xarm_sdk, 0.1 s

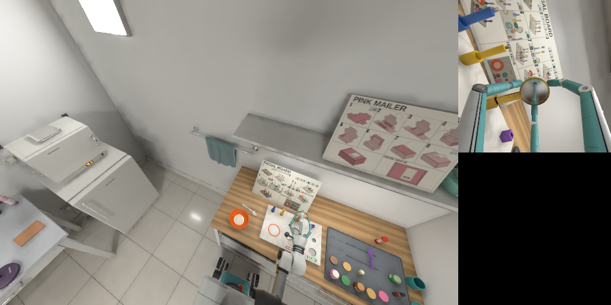R 566 -286 141, 100 -4 -3, -1 -72 70, 60, tips 0 -36 199, 32 19 199, -32 18 199. Base. Camera 51 23 1163, 62 25 -74, 36 -93 0
arm.set_servo_cartesian([566.2, -286.3, 141.0, 92.3, -45.9, 86.2])
arm.set_gripper_position(293)
arm.move_thumb(0.0, -36.1, 198.9)
arm.move_index(31.6, 18.5, 199.0)
arm.move_middle(-32.0, 18.5, 199.4)
base.move(0.0, 0.0, 0.0)

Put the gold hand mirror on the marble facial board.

arm.set_servo_cartesian([567.4, -286.0, 139.1, 91.2, -45.4, 86.9])
arm.set_gripper_position(221)
arm.move_thumb(0.0, -23.9, 196.6)
arm.move_index(15.8, 9.0, 195.5)
arm.move_middle(-16.0, 7.5, 195.4)
base.move(0.0, -0.1, 0.0)
